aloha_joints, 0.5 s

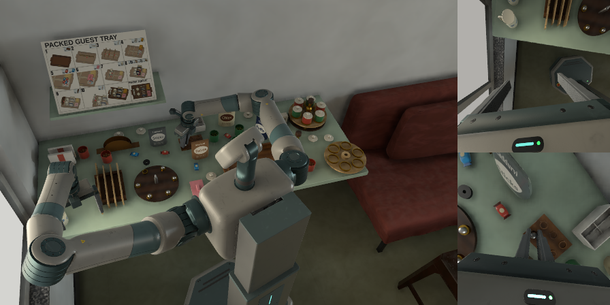R joints 83 25 -97 87 -103 72 -139, 695 -94 27, 16 7 -98, 39 -92 0, 16. L joints 19 122 -16 128 117 -76 25, 345 494 290, 0 0 -100, 0 -100 0, 128. Torso joints 664. Base. Camera -576 509 1558, 54 -38 -75, -54 -84 4
[0.327, 2.124, -0.273, 2.239, 2.050, -1.331, 0.442, 1.00, 1.448, 0.436, -1.688, 1.511, -1.794, 1.261, -2.420, 0.13, 0.664, 0.000, 0.000, 0.000]

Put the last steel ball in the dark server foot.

[0.329, 2.124, -0.275, 2.239, 2.050, -1.331, 0.441, 1.00, 1.535, 0.416, -1.650, 1.590, -1.735, 1.354, -2.342, 0.09, 0.664, 0.000, 0.000, 0.000]
